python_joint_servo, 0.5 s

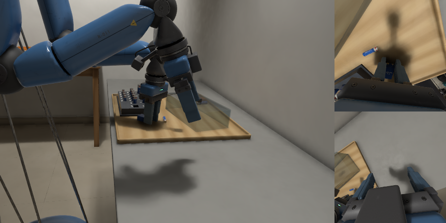R joints 1 -5 125 0 -96 18, 472 -221 938, 41 -1 -91, -29 -95 -12, 94. L joints -26 7 91 -1 -102 163, 426 49 806, -5 5 -100, -69 -73 0, 25. Torso joints 713. Base. Camera 272 -781 1121, 23 92 -32, 97 -22 7
right.servo_j([0.011, -0.084, 2.185, -0.005, -1.673, 0.306])
right.gripper.move(0.094)
left.servo_j([-0.462, 0.119, 1.590, -0.024, -1.779, 2.844])
left.gripper.move(0.025)
torso.move(0.713)
base.move(0.000, 0.000, 0.000)

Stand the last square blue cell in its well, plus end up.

right.servo_j([0.010, -0.084, 2.185, -0.006, -1.673, 0.306])
left.servo_j([-0.590, 0.047, 1.726, -0.253, -1.886, 2.395])
left.gripper.move(0.000)
